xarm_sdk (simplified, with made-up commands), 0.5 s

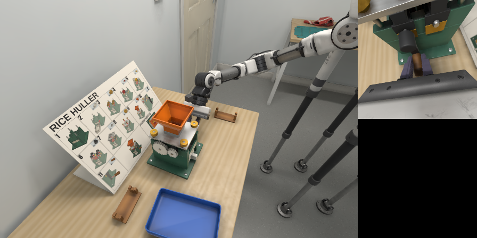R 789 106 43, 32 62 -72, 89 -46 -1, 21. Base. Camera 841 612 614, -1 -72 -69, -100 4 -2
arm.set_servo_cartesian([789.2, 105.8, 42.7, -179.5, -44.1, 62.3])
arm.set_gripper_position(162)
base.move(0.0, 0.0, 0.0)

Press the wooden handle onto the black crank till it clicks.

arm.set_servo_cartesian([785.7, 103.5, 43.3, -179.5, -45.2, 62.3])
arm.set_gripper_position(0)
base.move(0.4, 0.6, 0.2)
